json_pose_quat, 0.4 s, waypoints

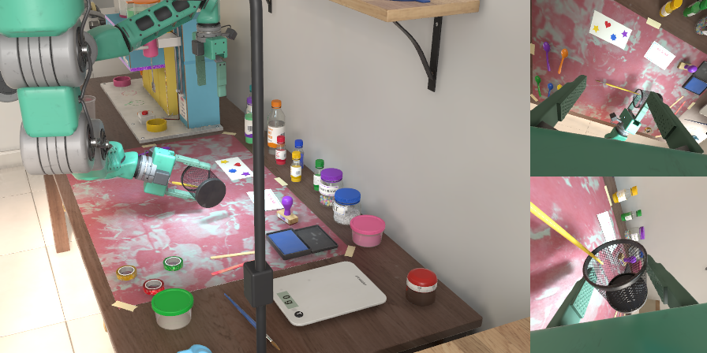R 437 122 91, 88 -34 -35, 33 -10 94, 78. L 550 261 291, 0 0 -100, 0 -100 0, 104. Base. Camera -268 -1329 864, 48 77 -43, 85 -53 -1
{"right": {"position": [0.437, 0.122, 0.091], "rotation": [0.475, 0.671, 0.472, 0.318], "gripper": 0.078}, "left": {"position": [0.550, 0.261, 0.291], "rotation": [0.000, -1.000, 0.000, 0.000], "gripper": 0.104}, "base": [0.000, 0.000, 0.000]}

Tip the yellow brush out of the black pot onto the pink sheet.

{"right": {"position": [0.440, 0.106, 0.085], "rotation": [0.522, 0.585, 0.573, 0.240], "gripper": 0.070}, "left": {"position": [0.549, 0.261, 0.291]}}
